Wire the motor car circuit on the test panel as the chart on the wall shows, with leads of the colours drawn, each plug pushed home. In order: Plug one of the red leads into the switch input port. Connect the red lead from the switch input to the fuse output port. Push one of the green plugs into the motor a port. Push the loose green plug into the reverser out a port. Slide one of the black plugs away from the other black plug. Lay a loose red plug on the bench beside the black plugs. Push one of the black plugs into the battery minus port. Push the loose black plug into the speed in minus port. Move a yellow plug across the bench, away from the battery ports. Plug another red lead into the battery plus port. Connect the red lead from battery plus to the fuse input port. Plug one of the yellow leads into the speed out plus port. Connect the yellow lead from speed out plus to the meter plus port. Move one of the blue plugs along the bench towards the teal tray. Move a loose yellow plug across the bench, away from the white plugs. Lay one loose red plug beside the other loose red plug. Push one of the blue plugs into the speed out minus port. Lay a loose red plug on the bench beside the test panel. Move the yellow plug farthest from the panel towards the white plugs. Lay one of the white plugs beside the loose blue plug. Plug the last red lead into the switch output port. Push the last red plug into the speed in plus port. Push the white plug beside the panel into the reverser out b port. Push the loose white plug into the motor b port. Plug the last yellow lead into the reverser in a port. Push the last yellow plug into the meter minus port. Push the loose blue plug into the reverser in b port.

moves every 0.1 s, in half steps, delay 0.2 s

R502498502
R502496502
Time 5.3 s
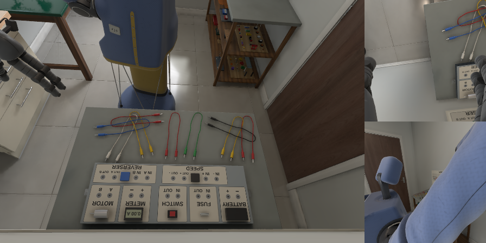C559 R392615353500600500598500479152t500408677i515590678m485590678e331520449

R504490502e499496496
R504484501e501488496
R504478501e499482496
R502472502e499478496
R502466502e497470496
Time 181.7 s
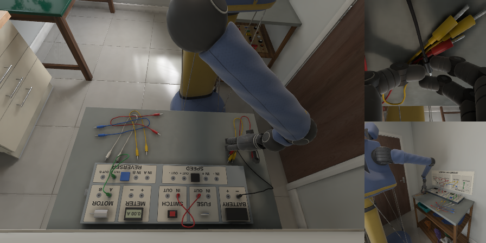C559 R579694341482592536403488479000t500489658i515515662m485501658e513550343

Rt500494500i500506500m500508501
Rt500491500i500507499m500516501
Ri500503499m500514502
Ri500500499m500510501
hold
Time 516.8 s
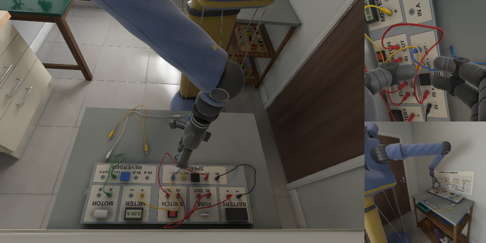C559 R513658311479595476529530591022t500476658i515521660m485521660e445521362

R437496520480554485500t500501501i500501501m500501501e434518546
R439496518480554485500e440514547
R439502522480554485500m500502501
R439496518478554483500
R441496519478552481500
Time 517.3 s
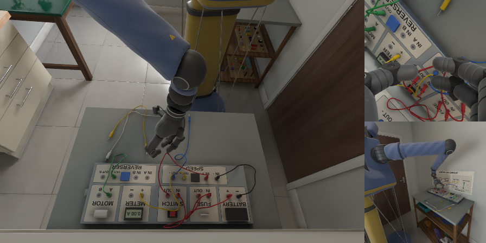C559 R496658315478593470570536561019t500478658i515519660m485519660e427524375

R439498520478552481500
R439498520478552481500e443514563
R439498518478552481500e445510564
R437498520479552479500e444512571
R437498520477550479500e444512577
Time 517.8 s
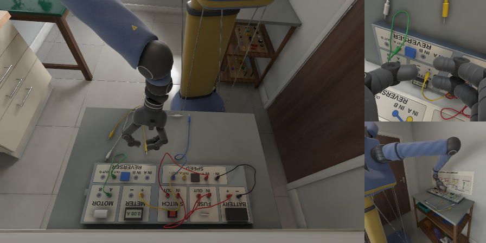C559 R477658320477590462596527505020t500478658i515520660m485520660e411528391

R435500522477548477500e443516583
R431500521477548477500
R430508523479550475500
R431514521477548475500
R433532522477546475500
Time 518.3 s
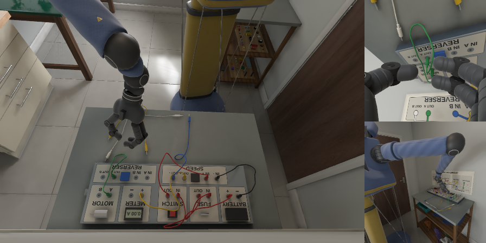C559 R458659325476586455589501455020t500478658i515520660m485520660e396531411

R445552517481540477500
R458572513484534482500
R474586511489518489500
R487584506495504495500
R493572505
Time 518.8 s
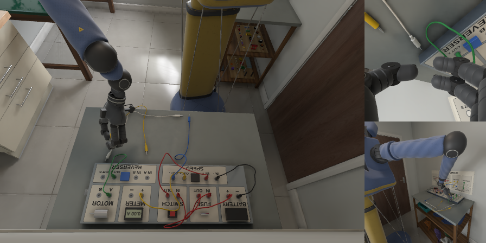C559 R442674329475583451563475426020t500478658i515520660m485520660e389535426

R499552506
R501528506
R503508504
hold
hold
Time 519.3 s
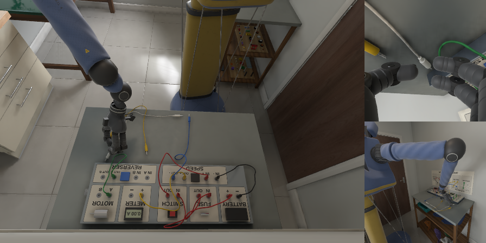C559 R440689329476583450562473426020t500478658i515520660m485520660e391540422

hold
hold
R502496500
R502496500
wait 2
R500498500
R498500498
R497502496
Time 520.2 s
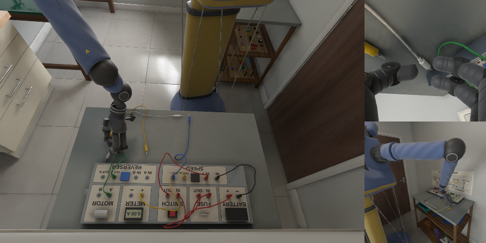C559 R441689329476583449563473427020t500478658i515520660m485520660e391541422

R497504494
R497504494
R497502496500498500500
R497502496
R495502495
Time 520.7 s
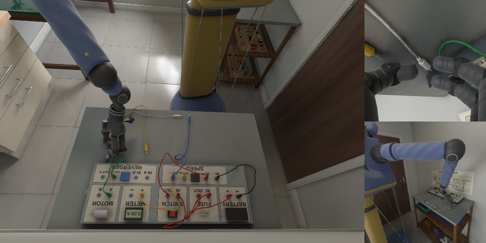C559 R439691327476583450563474427020t500478658i515520660m485520660e392541421

R495502493
R497502494
R497502496
R497502496
R497502496
